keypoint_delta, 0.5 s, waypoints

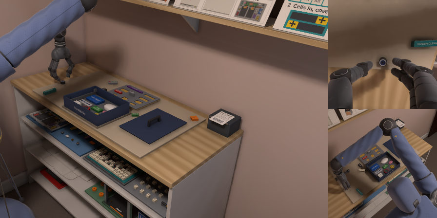R -543 719 1706, -1 100 0, -67 -1 -75, 50, tips 0 -37 177, 15 35 178, -15 35 178. Base. Camera 782, 3 47 88, 100 -7 0

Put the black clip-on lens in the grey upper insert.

R499518500488499486516501518t500512500i500490500m500490500 B500501500
